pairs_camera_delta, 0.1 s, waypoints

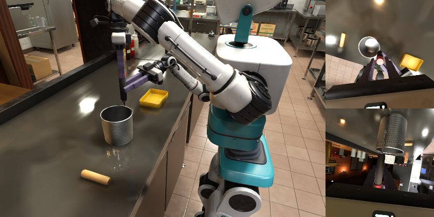R -164 -89 913, -74 52 -42, 65 41 -64, 26. L -167 -145 873, -2 85 52, -16 -52 84, 38. Base. Camera 620, 2 -85 -52

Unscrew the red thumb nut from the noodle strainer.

R: position x=+0 y=+6 z=+4 rotation rx=+0.8 ry=+0.5 rz=-1.1 grip=-25 | L: position x=+0 y=+0 z=+0 rotation rx=-0.7 ry=+33.3 rz=+20.3 | base forward=+0 left=+0 turn_left=+0.0
